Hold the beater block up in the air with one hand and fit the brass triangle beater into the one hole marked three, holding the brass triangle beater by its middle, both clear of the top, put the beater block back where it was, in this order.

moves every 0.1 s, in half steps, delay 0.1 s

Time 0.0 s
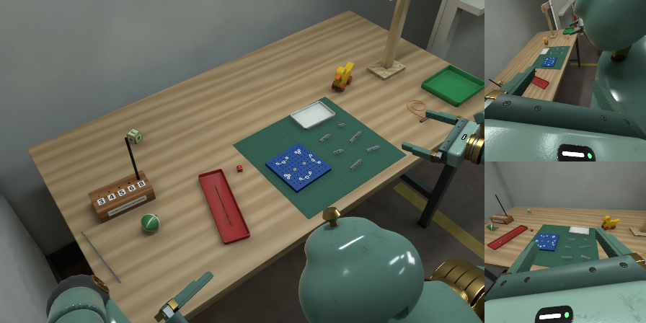C546 R601685451429520567564481574110e654721361 L493640316552536577566541437110e431657326

hold
B501498502
B503492508
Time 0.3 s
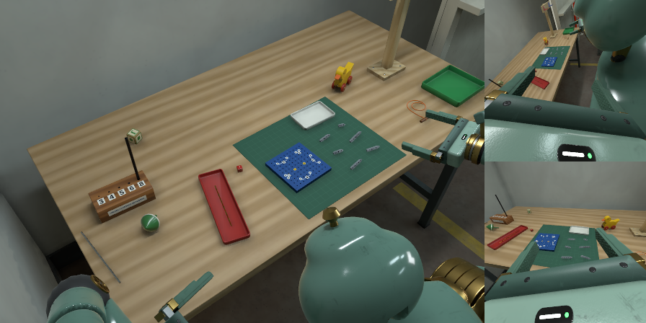C546 R601685451429520567564481574110e654721361 L493640316552536578566541437110e431657326

R500500500 B507483517
B511474525
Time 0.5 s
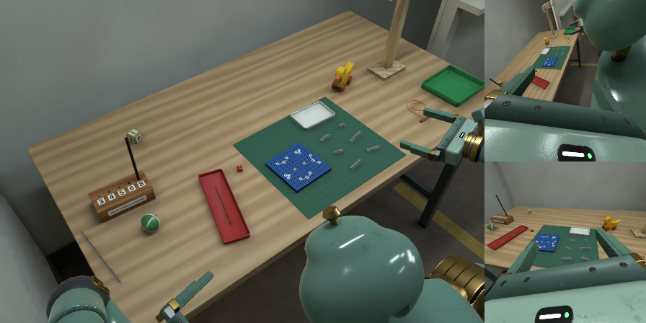C546 R598685456427520565562481576110e654721366 L495640318549536579568541439110e432657326

B515466533
B518459541
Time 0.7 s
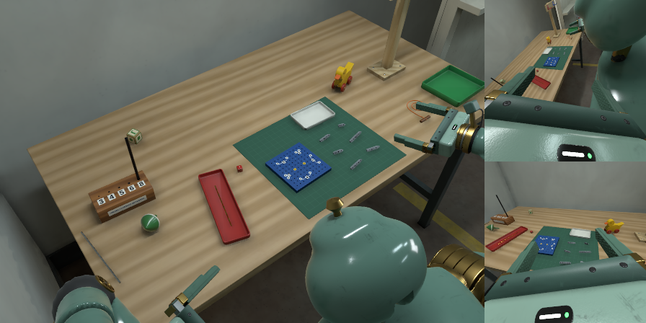C546 R596685462424520562559481578110e655721377 L497640321547536581570541441110e435657327

B522453548
L502498499 B525447553
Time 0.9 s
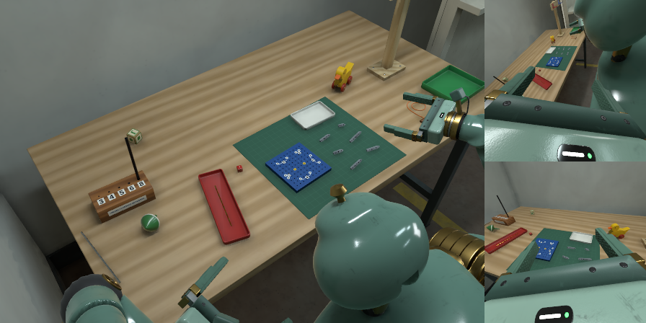C546 R589685473420520557554481582110e654721392 L500640325541536584574541446110e438657327

B527442558
B529439561
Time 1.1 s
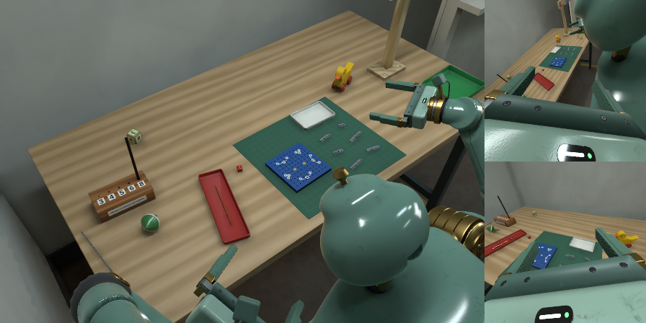C546 R580685487416520550547481586110e652721411 L505640332534536587578541453110e442657328

B530437564
B531435565
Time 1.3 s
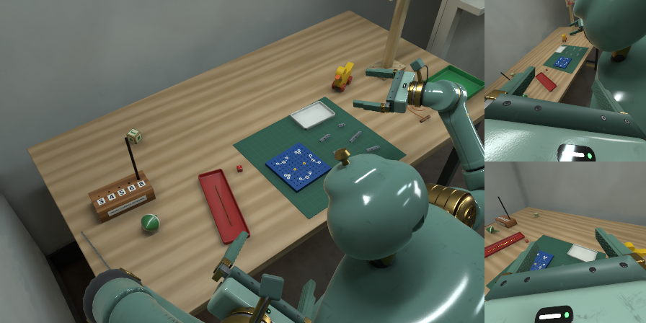C546 R570685500411520542538481590110e648721432 L508640339525536590582541460110e447657329

B531435565
B530437563
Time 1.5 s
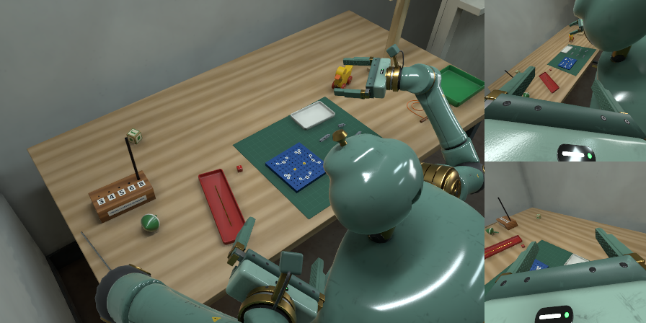C546 R557685513408520533529481594110e641721452 L512640347517536592585541468110e451657331

B529439562
B527443558
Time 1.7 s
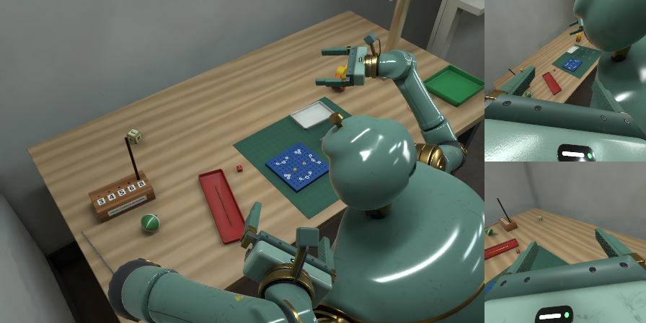C546 R541685527405520522519481596110e633721471 L514640356506536593589541478110e455657333

L499500498 B524447553
B521452547
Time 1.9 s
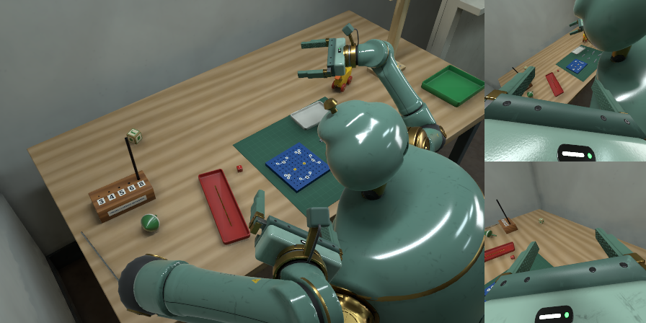C546 R532685533403520517513481597110e625721487 L515640361501536593590541483110e458657335

B519458541
B515466534
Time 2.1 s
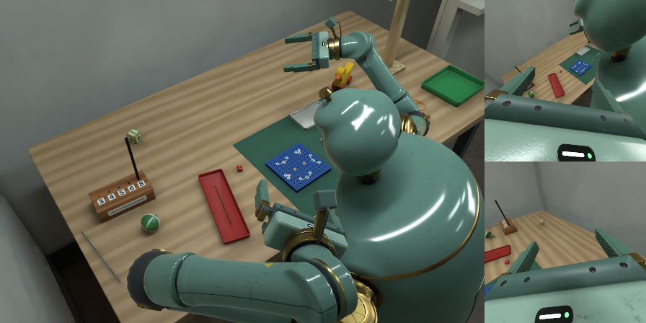C546 R522685539403520511507481598110e618721499 L516640367495536593590541489110e461657337

B511474526
B508482517
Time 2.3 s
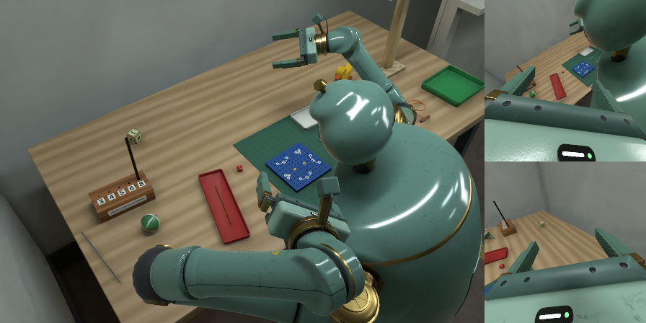C546 R515685543402520507503481598110e613721507 L516640370491536593591541493110e462657339

B504491509
hold
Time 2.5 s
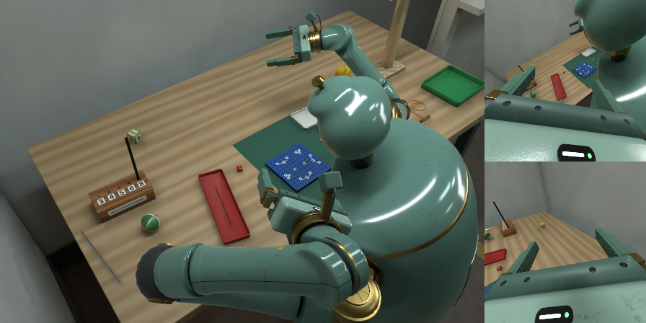C546 R512685544402520505501481598110e611721510 L516640372490536593591541494110e463657339

hold
hold
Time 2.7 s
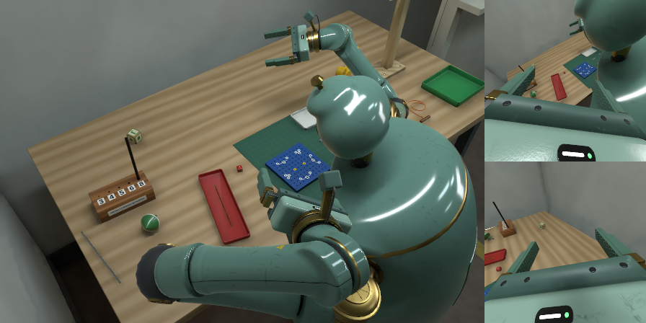C546 R512685544402520505501481598110e611721510 L517640371490536593591541494110e463657339

hold
hold
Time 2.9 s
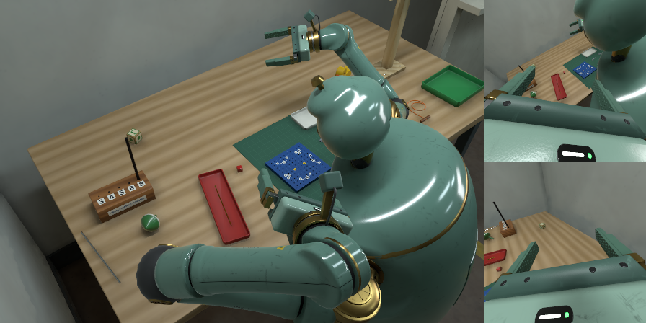C546 R512685544402520505501481598110e611721510 L516640372490536593591541494110e463657339

R502498499
hold
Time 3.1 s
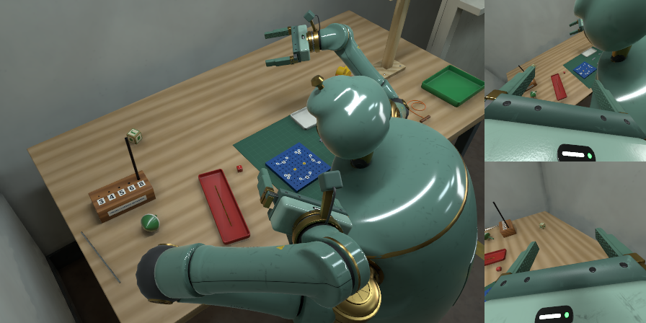C546 R513685544402520505501481598110e611721510 L516640371490536593591541494110e463657339

hold
R480498489496498499500 L493510512495496497460
R458496479489494497500 L483520528490492495460e493524496
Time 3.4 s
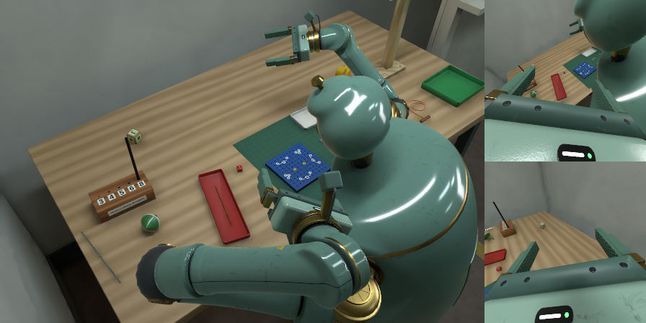C546 R512685544402520505501481598110e610721510 L516640372490536593591541494109e463658339

R437496470482492495500 L475528543485490492460e490534488
R425494464480490495500 L471534550482488489460e492536479
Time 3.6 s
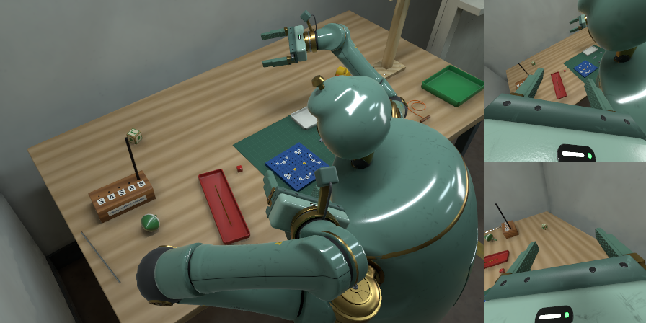C546 R507685541402522501498486599110e607718514 L514643375487541590592538496057e462661338

R414494456477488494500 L467540558480486487463e493536477
R406494450476486495500 L464546563477484486500e494530473
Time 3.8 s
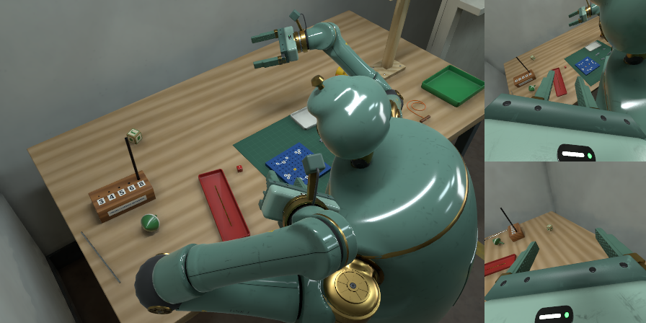C546 R498684537403523496494494600110e603713518 L511647381485548587594534497019e461665336

R405496445476486495500 L462552563477484486500e497526482
R409500439479486494500 L464556561477484486500
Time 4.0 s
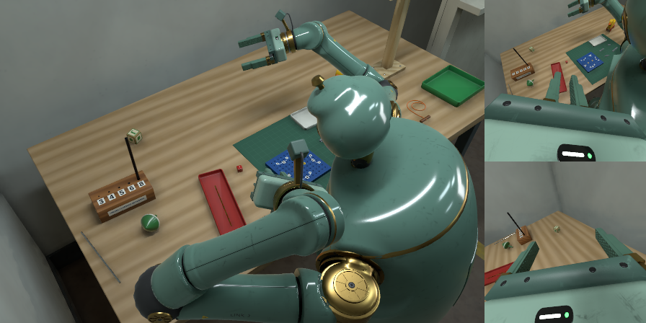C546 R488684531404525489489503599110e598706523 L506652388483556581596528500019e461668334

R422506440485486492500 L468554555480486487500
R437510441491488492500e461442524 L472552548482488489500
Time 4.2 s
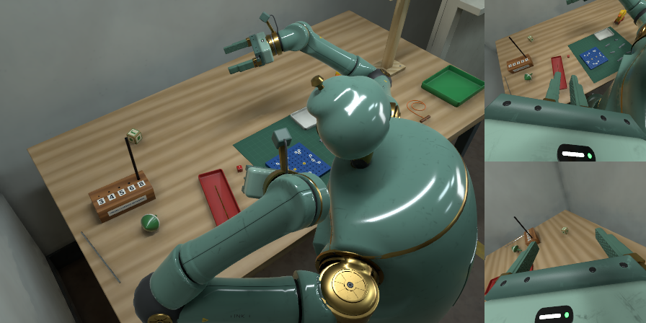C546 R478684525406527482484511598110e594698527 L502658395482564575597524503019e460670335

R444512443494488493500e446486514 L476552545485488490500e497518505
R439516434496486493500e423524506 L474558547485488490500e497518505
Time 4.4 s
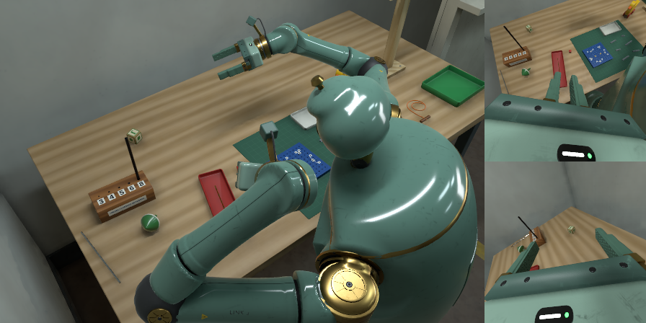C546 R472686519407530477480514597110e589695528 L499664399482569570598520506019e460672336

R431520422496486493500 L471564552482486489500
R427520415497484490500 L470566553482486487500
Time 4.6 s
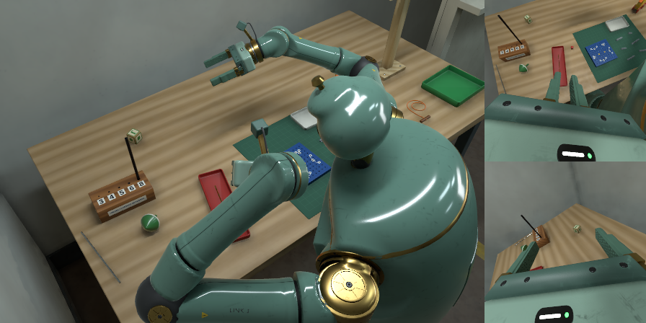C546 R465688512410532472476516596110e579699528 L496671405481574564598516509019e460674337

R430522412499484490500 L471570552482486487500
R432528411502484491500 L471572552482488489500
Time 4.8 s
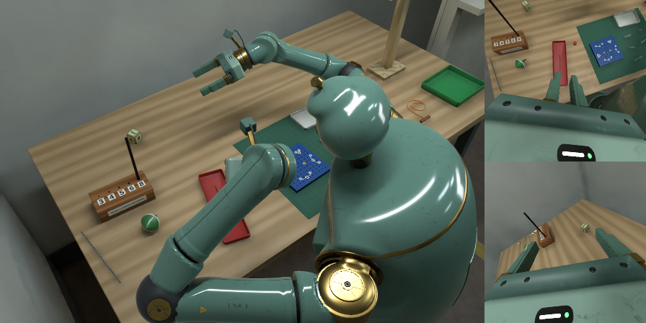C546 R458690503413535467471518594110e568703527 L493678410482580558598512513019e460677340

R437538414504484491500 L473574550483488490500e502520520
R444548414507484490500 L475576549483488490500
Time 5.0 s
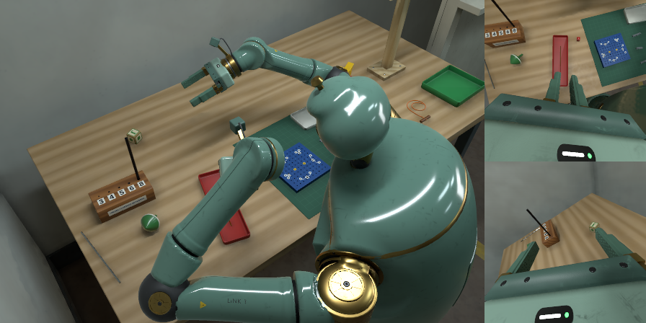C546 R451694493416538462467518593110e559705525 L490686416483584551598509517019e460679342

R451556417512486490500 L476578547483488490500
R456566419516486491500 L477578544485488490500
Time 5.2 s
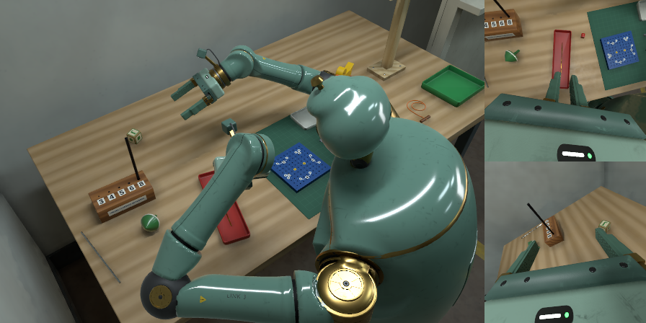C546 R445699485420543459462517591110e552706522 L487694421484588545598507521019e460682345

R460572422518486491500 L477578544485490490500e503524526
R465572423518488491500 L479576542485490490500e505518526
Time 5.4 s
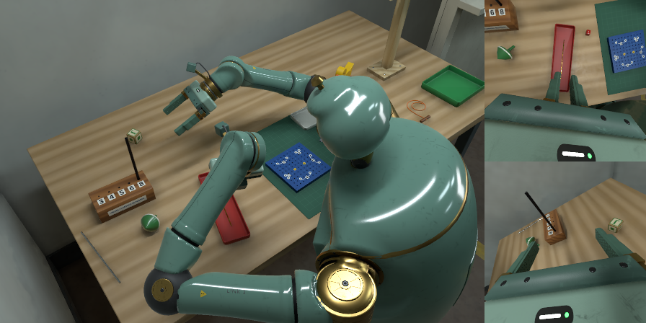C546 R441707477423548458458512590110e546708518 L484703425486591539597504524019e460685348

R467568429518490491500 L480568539487490491500
R471560436517490493500 L483560534490490493500
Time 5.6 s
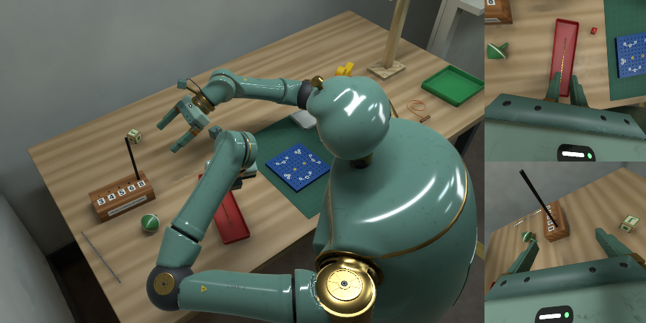C546 R437715469427553458455508589110e540709515 L482711429488594533596502528019e461687351

R475554445515490494500 L484554532490492495500e505512526
R480544454511492495500 L487544527491494496500e504500522
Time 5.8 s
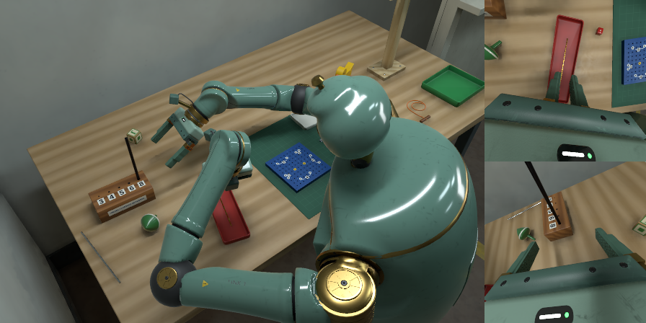C546 R434721462430558458451504587110e536710511 L480718433490595529595501531019e462689354

R485532465509496495500 L491532519493496498500e504500515
R492516481 L496516509498496499500
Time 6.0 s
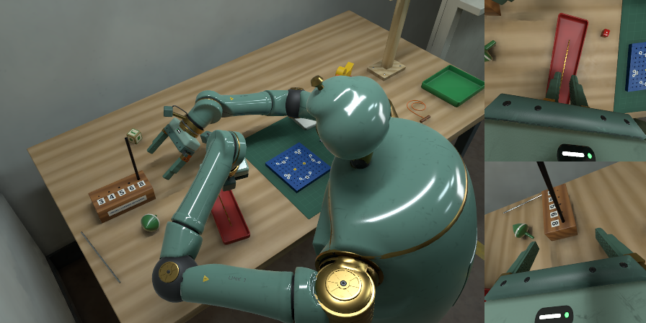C546 R432725458432561459449502586110e533711509 L479722435491596525595501533019e462688356

hold
R502500499
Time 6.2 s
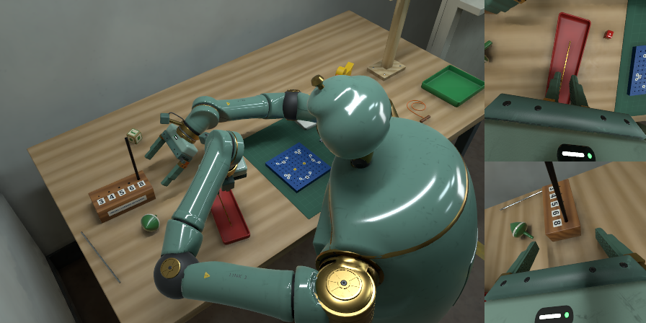C546 R431727456432562460449501586110e532711508 L478724436491597524594500534019e462689356

hold
hold
hold
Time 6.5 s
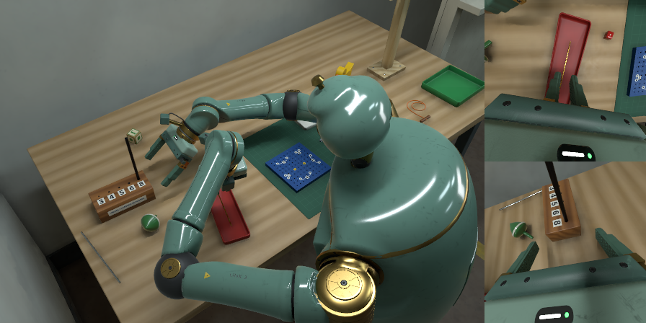C546 R431727456432562460449501586110e532711508 L478724436491597524594500534019e462689356

R502498499
R502496499 L502498499
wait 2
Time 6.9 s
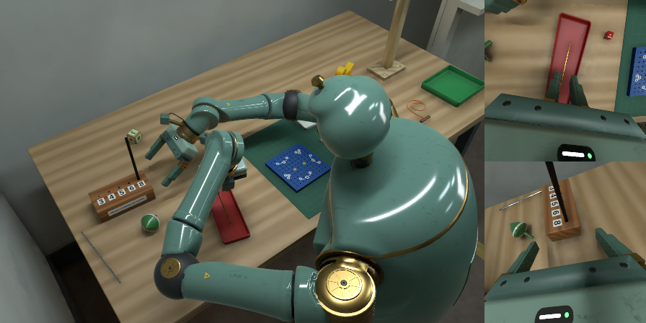C546 R432727456432562460449501586110e532711509 L478723436491597524594500534019e462689356

hold
R489508491500498500500 L500512500
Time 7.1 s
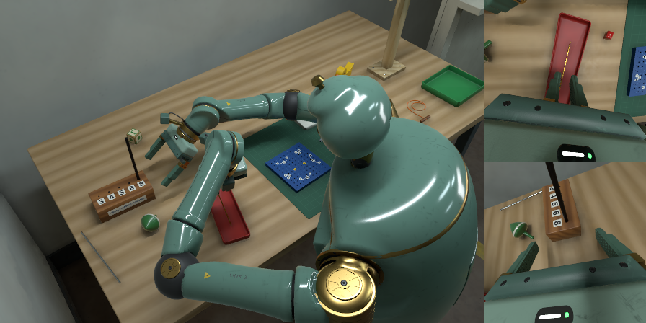C546 R432726456432562460449501586110e532711509 L478723436491597524594500534019e462689356

R476520482 L501528502
R465530475 L499542502
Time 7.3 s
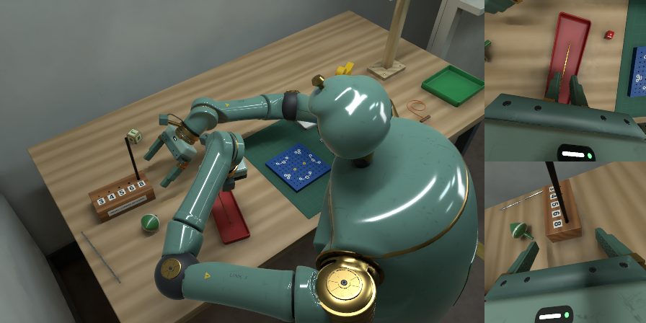C546 R429729454433562459449501586110e530711506 L478726436491597524594500534019e463690356

R461530472 L501544502
R461528472501500502500 L501542502
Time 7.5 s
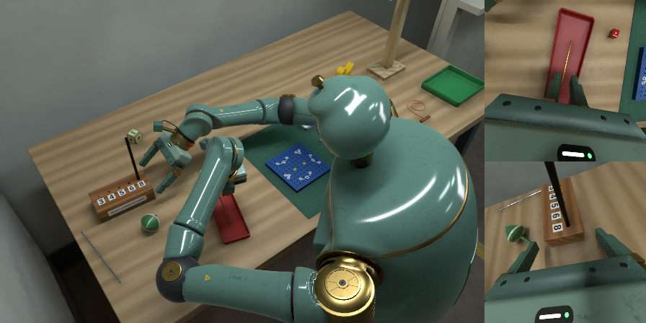C546 R425732452433562459448501586110e527713503 L478731437491597524594500534019e463693356

R465526475 L501538502e501510496
R473522479 L501532502e499506496
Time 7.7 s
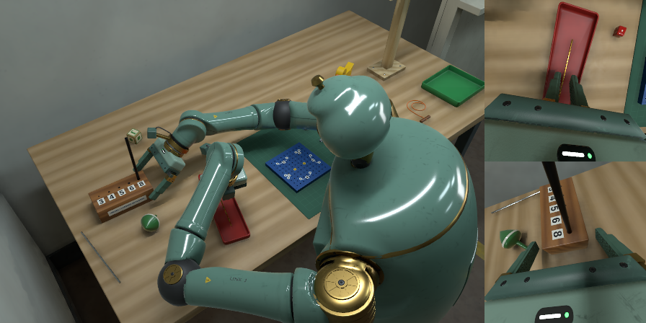C546 R421735449433562459448501586110e524714499 L478736437491597524594500534019e463695355

R479516485 L501526502e499508496
R487508491
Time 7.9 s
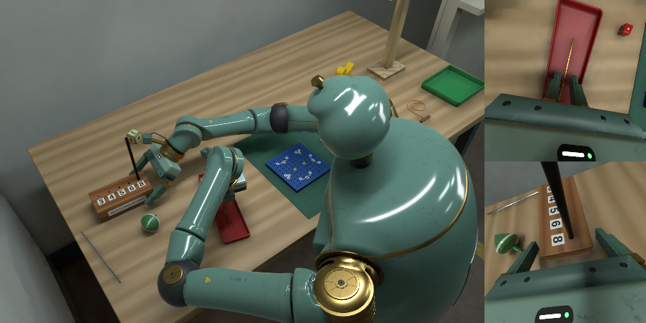C546 R419737447433562459448501586110e522714496 L478739437491597524594500534019e463696355

hold
L502498499
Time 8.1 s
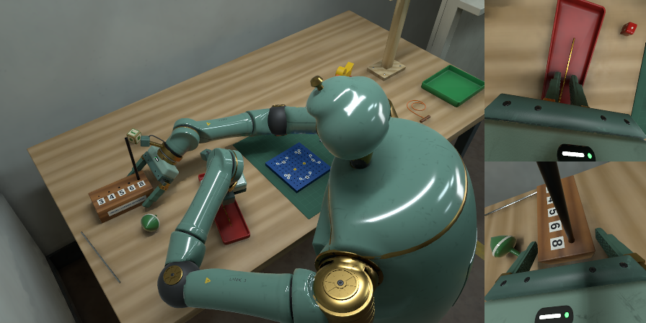C546 R418738447433562459448500586110e522714496 L478739437491597524594500534019e463696355

R502498499500498500500 L502500499499502498500
hold
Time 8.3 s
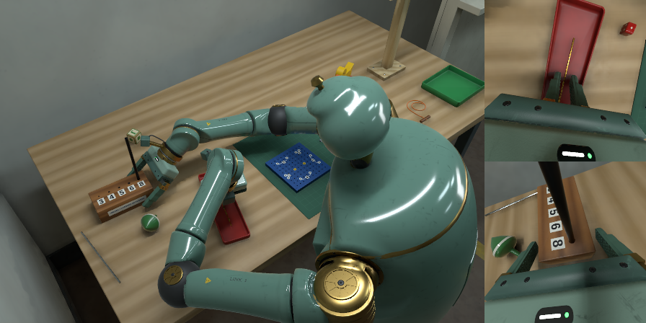C546 R418738447433562459448500585110e522714496 L478739437491597524594500533019e463696355

L500498500500500500500
L502498499
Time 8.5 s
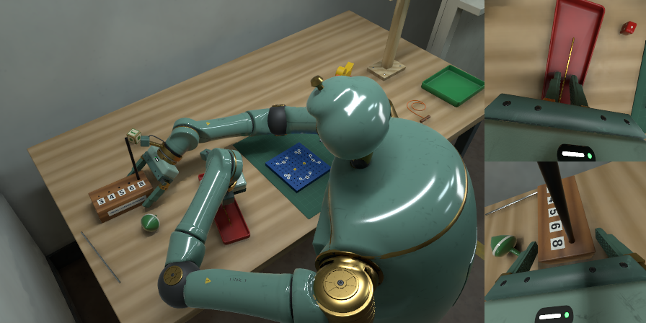C546 R418738447433562458448501585110e522714496 L478739437492597524594500533019e463696355

L502502499
L502506499
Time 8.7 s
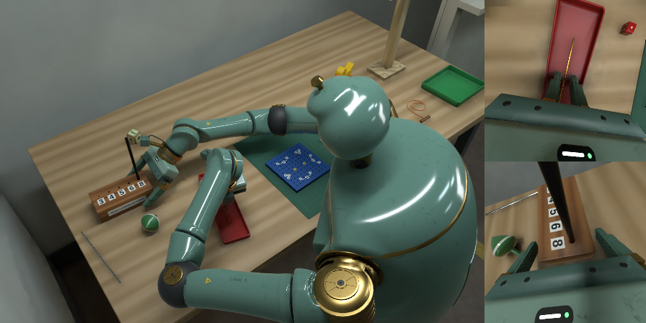C546 R418738447433562458448501585110e522714496 L478739437492597524594500533019e463696355

L500508500
L500508500
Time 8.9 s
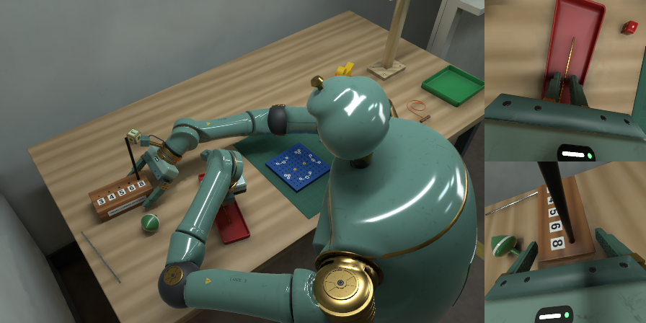C546 R418738447433562458448501585110e522714496 L478740437492597524594500533019e463697355

L500506500
L502498499
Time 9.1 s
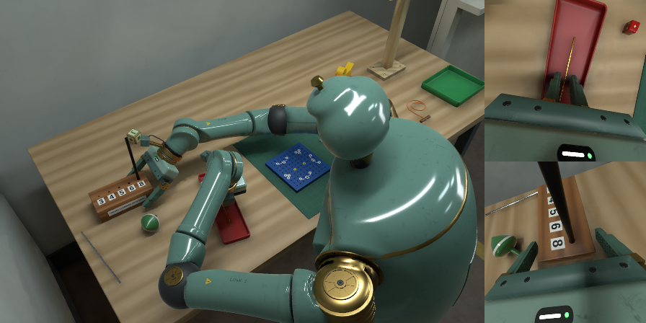C546 R418737446433562458448500585110e522714496 L478741437491597524594500533019e463697355

hold
hold
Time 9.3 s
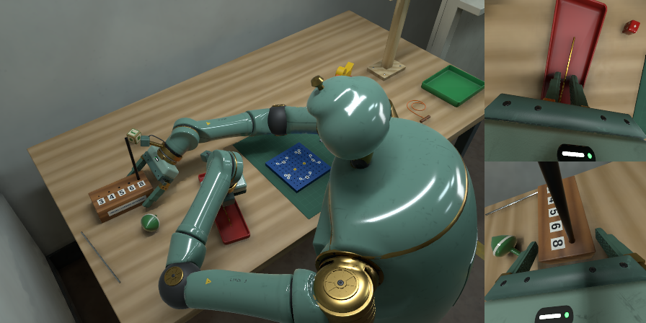C546 R418738447433562458448501585110e522714496 L478741437492597524594500533019e463697355

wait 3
R502498499500500500460 L500500500500500500482
R502498499500500500460
